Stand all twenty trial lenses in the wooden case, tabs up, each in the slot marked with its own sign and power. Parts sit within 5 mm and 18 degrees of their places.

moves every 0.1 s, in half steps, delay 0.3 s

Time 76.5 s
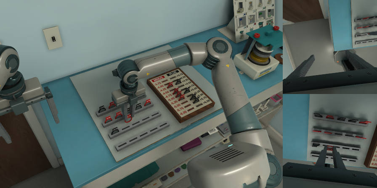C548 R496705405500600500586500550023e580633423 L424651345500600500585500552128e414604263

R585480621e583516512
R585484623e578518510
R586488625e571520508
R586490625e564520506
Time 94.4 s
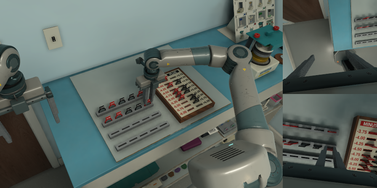C548 R517718433500600500586500551023e602646429 L424651345500600500585500552128e414604263

R506454498
R529438498
R557434495e548466487
R588438494
R613446493
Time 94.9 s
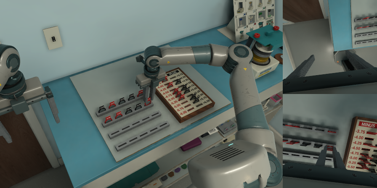C548 R518713433500600500586500551023e604643429 L424651345500600500585500552128e414604263

R625454492
R631462492
R633470491
R633476491e617512467
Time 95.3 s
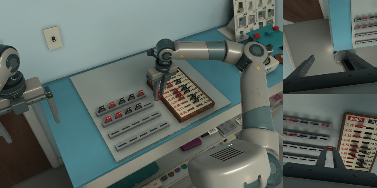C548 R536703432499600500586500551023e619640426 L425651345500600500585500552128e414604263

R623486492
R610494492
R588502492
R565506495
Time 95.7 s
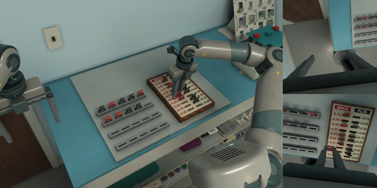C548 R557699430499600500586501551023e639642421 L425651345500600500585500552128e414604263

R541506496
hold
hold
hold
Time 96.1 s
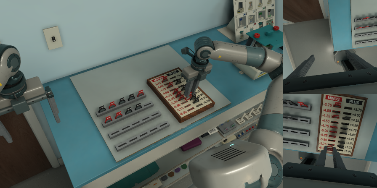C548 R566700430499600500586500551023e650645417 L425651345500600500585500552128e414604263

hold
R501522498
R499544496
R499556496
R499554498e501518504
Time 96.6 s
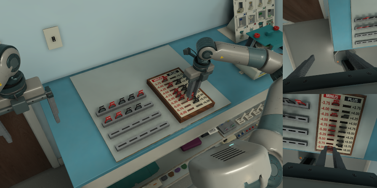C548 R567701430500600500586500551023e650646416 L425651345500600500585500552128e414604263

R499546498
R501540498
R501536498
R501530498
